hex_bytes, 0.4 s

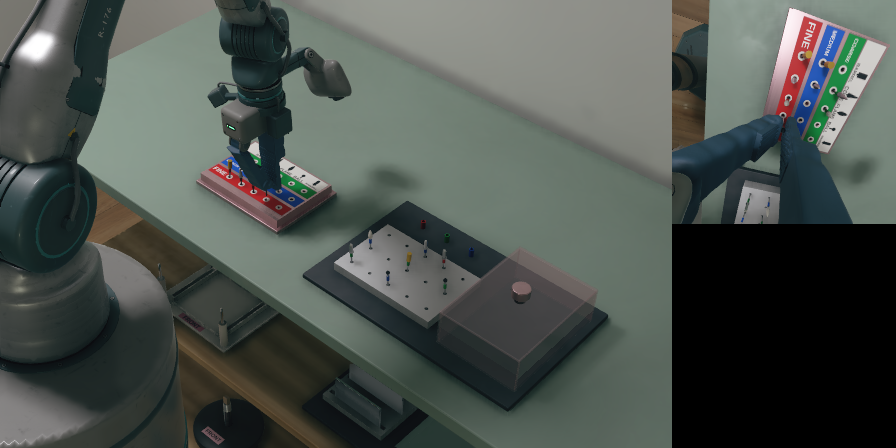R -90 1023 1313, 5 100 -4, 68 -1 73, 4. Camera 1081, 1 64 77, 100 -1 0

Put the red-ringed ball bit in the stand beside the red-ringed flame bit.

80B808870800800800FFF
